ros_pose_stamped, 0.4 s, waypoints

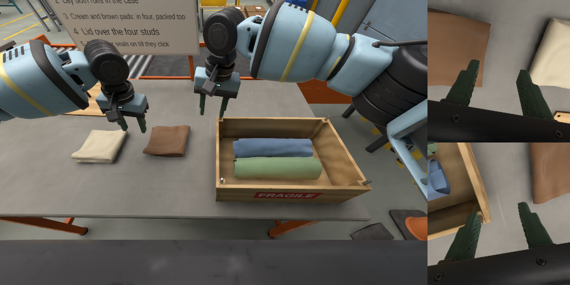R 554 5 163, 0 13 -99, 3 99 13, 48. L 532 257 114, 1 14 -99, 3 99 14, 48. Base. Head 0 53. Camera 196 0 479, 60 0 -80, 0 -100 0
right_pose: {position: {x: 0.5537, y: 0.0051, z: 0.1630}, orientation: {x: -0.017, y: -0.998, z: -0.067, w: 0.001}}
right_gripper: {position: 0.0485}
left_pose: {position: {x: 0.5317, y: 0.2574, z: 0.1141}, orientation: {x: 0.015, y: 0.997, z: 0.070, w: 0.003}}
left_gripper: {position: 0.0484}
base: {forward: 0.0000, left: 0.0000, turn_left: 0.000}
head: {pan: 0.001, tilt: 0.925}

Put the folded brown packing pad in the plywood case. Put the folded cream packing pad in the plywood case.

right_pose: {position: {x: 0.5537, y: 0.0054, z: 0.1631}, orientation: {x: -0.017, y: -0.998, z: -0.067, w: 0.001}}
left_pose: {position: {x: 0.5317, y: 0.2578, z: 0.1140}, orientation: {x: 0.015, y: 0.997, z: 0.070, w: 0.003}}
base: {forward: 0.0021, left: 0.0599, turn_left: 0.001}
